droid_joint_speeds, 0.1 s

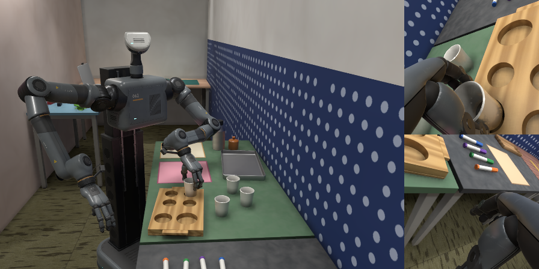R joints -34 110 -20 112 -22 -8 124, 417 -440 57, 0 0 -100, 100 0 0, 96, tips 17 -13 122, 29 106 123, 6 107 125, -18 107 121. L joints 38 29 -72 114 7 -90 82, 476 -30 76, 1 2 -100, -100 2 -1, 52, tips 17 -11 124, 27 -81 125, 6 -79 124, -14 -43 57. Torso joints 666. Base. Camera 1403 -943 736, -65 69 -31, 72 69 2

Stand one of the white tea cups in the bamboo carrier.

[0.05, -0.01, -0.04, 0.02, 0.09, -0.01, -0.10, 0.00, 0.000, 0.000, 0.000, 0.000, 0.000, 0.000, 0.000, 0.000, 0.000, 0.000, 0.000, 0.000, -0.02, -0.01, -0.02, -0.06, -0.03, 0.06, 0.01, 0.61, 0.000, 0.000, 0.000, 0.000, 0.000, 0.000, 0.000, 0.000, 0.000, 0.000, 0.000, 0.000, 0.000, 0.000, 0.000, 0.00]
